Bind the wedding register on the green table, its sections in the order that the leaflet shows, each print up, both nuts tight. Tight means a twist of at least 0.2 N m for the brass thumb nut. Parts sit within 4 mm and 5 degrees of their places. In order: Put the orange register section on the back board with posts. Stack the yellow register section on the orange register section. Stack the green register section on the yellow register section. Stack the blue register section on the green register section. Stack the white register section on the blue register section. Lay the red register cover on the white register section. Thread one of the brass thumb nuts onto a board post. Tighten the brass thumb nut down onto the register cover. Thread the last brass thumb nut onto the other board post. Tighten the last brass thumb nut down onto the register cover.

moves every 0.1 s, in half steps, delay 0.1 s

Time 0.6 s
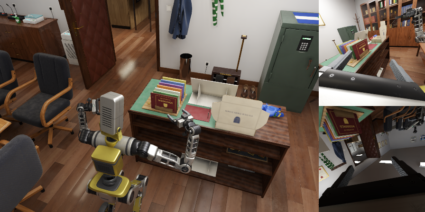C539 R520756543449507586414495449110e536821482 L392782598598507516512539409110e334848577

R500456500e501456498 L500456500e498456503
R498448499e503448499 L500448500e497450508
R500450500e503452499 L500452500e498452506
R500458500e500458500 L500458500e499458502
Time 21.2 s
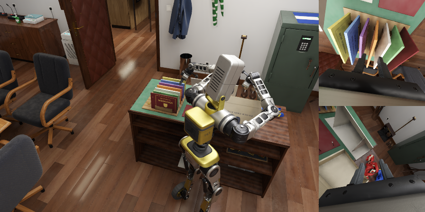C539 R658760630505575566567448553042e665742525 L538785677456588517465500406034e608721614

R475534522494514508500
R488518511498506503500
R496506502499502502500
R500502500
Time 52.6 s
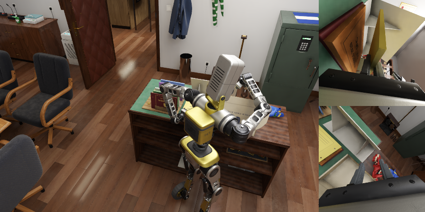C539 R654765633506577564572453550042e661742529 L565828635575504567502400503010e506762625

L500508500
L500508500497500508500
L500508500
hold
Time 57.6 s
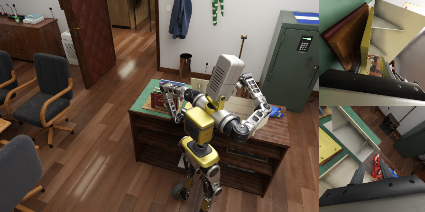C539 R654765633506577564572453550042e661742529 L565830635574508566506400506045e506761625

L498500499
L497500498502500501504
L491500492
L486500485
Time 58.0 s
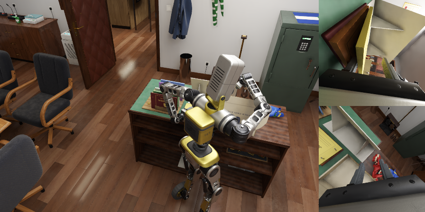C539 R654765633506577564572453550042e661742529 L564830634574508566506400505061e506761625

L478500480
L469498474
L466498469
L466496469
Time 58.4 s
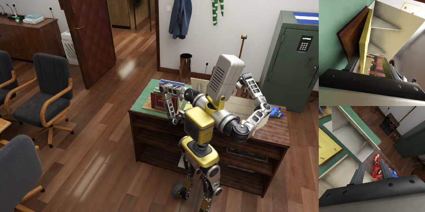C539 R654765633506577564572453550042e661742529 L557830628574508566506400505061e504762624

L471486472499500502500
L479474481496500502500
L495462497494500505500
L512456511492500509500
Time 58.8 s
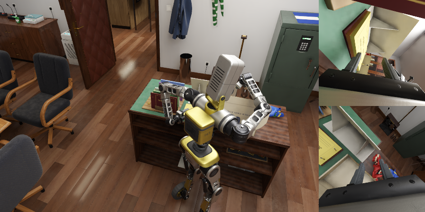C539 R654765633506577564572453550042e661742529 L554824625574512566509401508061e505756626

L527466524492500509500
L536482532494500508500
L534502531497500505500
L526522525
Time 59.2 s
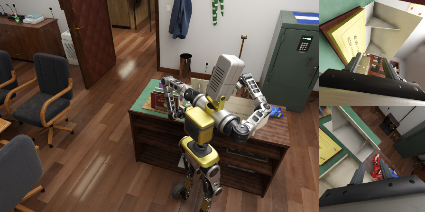C539 R654765633506577564572453550042e661742529 L561820631573520565515402513061e509748631

L516532516499500502500
L508534506
L503528502
L500516500
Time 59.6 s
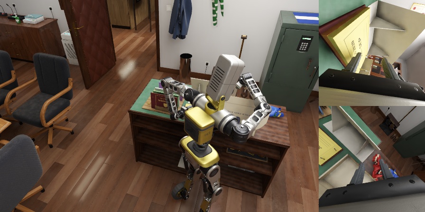C539 R654765633506577564572453550042e661742529 L563827633573520565515402513061e508753629

L495496497
L492478494498500503500
L487462486497504508500
L482450480498508510500
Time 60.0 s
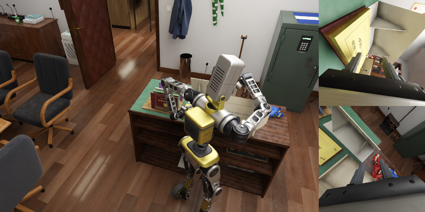C539 R654765633506577564572453550042e661742529 L561821631573524563519403514061e509748631

L472452473501518516500
L466460469504526522500
L463468465506532526500
L462472464508536527500
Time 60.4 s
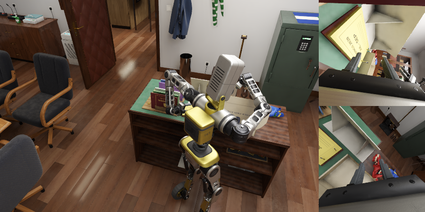C539 R654765633506577564572453550042e661742529 L554814625579535551536407507061e518734636

L461474468507538529500
L462476474507538529500
L466476479509538528500
L468474483509538528500
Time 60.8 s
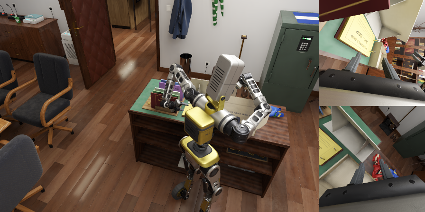C539 R654765633506577564572453550042e661742529 L546808619581550530555418488061e529724639

L471472490508538527500
L473470496508540527500
L477470501508540527500
L481470504508538527500
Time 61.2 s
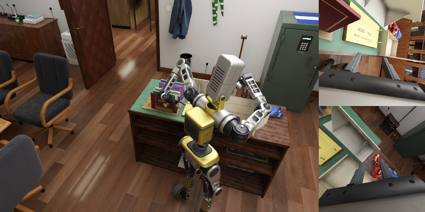C539 R654765633506577564572453550042e661742529 L539800618573568508565434462061e544716640

L481470506508538527500
L481470506508538527500e580480490
L482470509509538528500
L485472511509538528496
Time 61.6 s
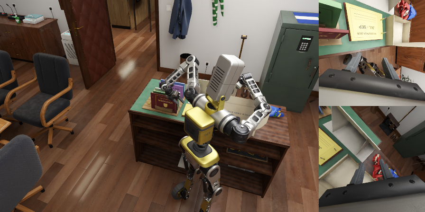C539 R654765633506577564572453550042e661743529 L535794619556583494563452439059e562710637

L486474513508538527500
L487476515508538527486
L486478520509538528500
L487480523509538528491
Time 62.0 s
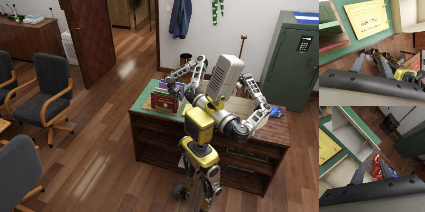C539 R654765633506577564572453550042e661742529 L532788623534593486550470419034e578708631

L489484526509538528500
L488488531509538528500
L491492535509538528500
L492494536509538528500
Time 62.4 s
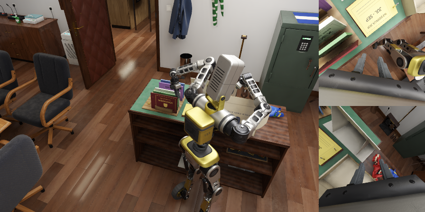C539 R654765633506577564572453550042e661742529 L530786630508599487529485405034e591710624

L493496539511538527500
L493496541511538527500
L494498544509538528500e542516468
L495498545509538528500
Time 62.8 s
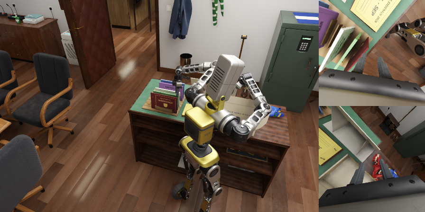C539 R654765633506577564572453550042e661743529 L528785639487599494505495400034e602714617

L497496547509538528500
L498496545509538528500
L498498542509536526500
L498498538508530520500
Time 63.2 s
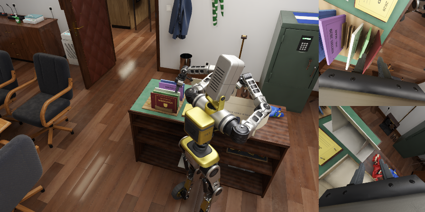C539 R654765633506577564572453550042e661743529 L528784650465593510474500404034e609720611

L498496528506522516500
L499498516503514509500
L500500507502506504500
hold
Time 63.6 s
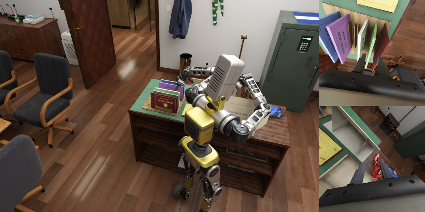C539 R654765633506577564572453550042e661743529 L528784653461591515465501406034e611722609

hold
L494508501
L487520505
L475536512
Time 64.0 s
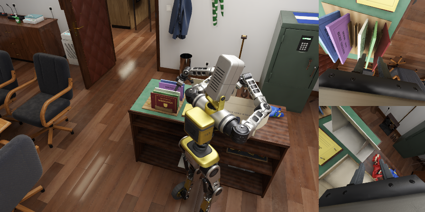C539 R654765633506577564572453550042e661743529 L526787654461591515465501406034e610723611

L467550516
L464556517e466518545
L463558515499502502500e465520544
L469554513
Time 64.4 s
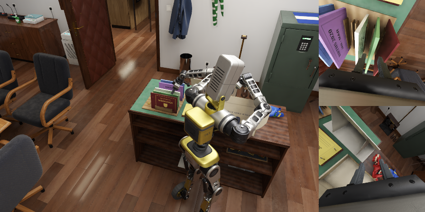C539 R654765633506577564572453550042e661743529 L518798657460591515465500406034e603727621

L476550510500500500500
L480544508
L484536506
L489524505
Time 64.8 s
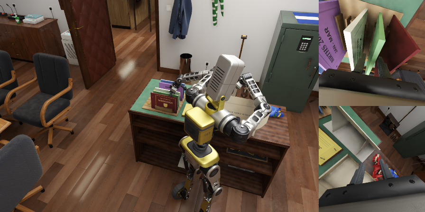C539 R654765633506577564572453550042e661743529 L514808659460591515465500406034e599733626

L493514503
L497506501
hold
hold
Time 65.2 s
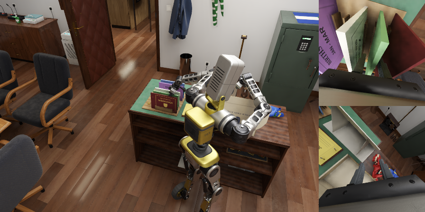C539 R654765633506577564572453550042e661743529 L513810659460591515465500406034e598734627

hold
L500500500500500500466
hold
hold
hold
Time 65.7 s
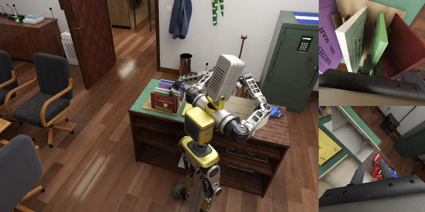C539 R654765633506577564572453550042e661743529 L513810659460591515465500406010e598734627

L500496500
L500486500
L500468500
L500448500
L504430501
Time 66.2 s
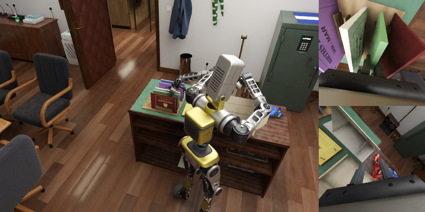C539 R654765633506577564572453550042e661743529 L513804659461591515465500406010e598731626

L510416500500498500500
L520404499498496499500
L529396500497494498500
L537390503498492496500e518456466
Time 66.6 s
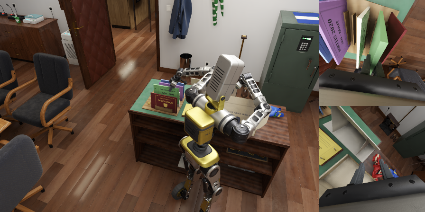C539 R654765633506577564572453550042e661743529 L517783659462592512468499405010e602723621

L543386505500488493500
L545388509502482490500
L546392517505476489500
L547402523506470487500
